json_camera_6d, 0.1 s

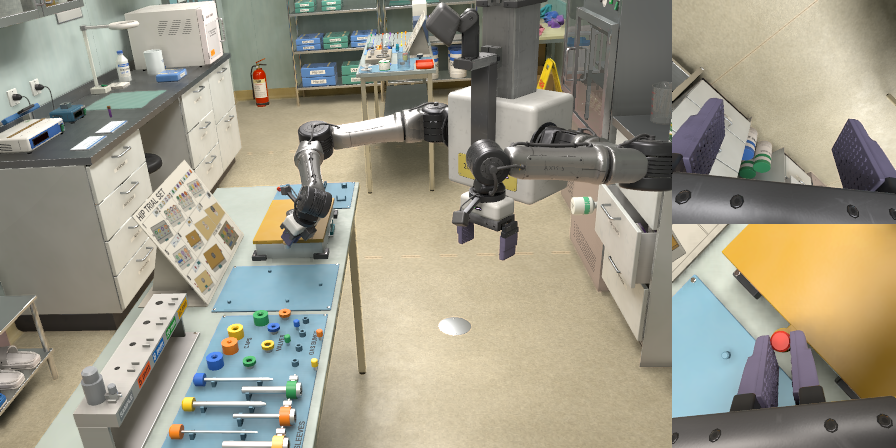R -130 38 1836, -43 55 71, 65 -36 67, 14. L 302 39 1299, 8 91 42, -62 -28 73, 94. Base. Camera 864, -8 -91 -42
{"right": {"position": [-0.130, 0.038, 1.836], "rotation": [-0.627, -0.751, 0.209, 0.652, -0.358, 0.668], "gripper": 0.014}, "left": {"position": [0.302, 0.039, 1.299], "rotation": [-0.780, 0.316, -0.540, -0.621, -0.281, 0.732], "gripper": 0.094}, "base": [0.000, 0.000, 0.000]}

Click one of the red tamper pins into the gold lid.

{"right": {"position": [-0.130, 0.040, 1.837], "rotation": [-0.629, -0.748, 0.211, 0.650, -0.358, 0.670], "gripper": 0.000}, "left": {"position": [0.302, 0.040, 1.299], "rotation": [-0.780, 0.317, -0.540, -0.621, -0.281, 0.732], "gripper": 0.094}, "base": [0.000, 0.000, 0.000]}
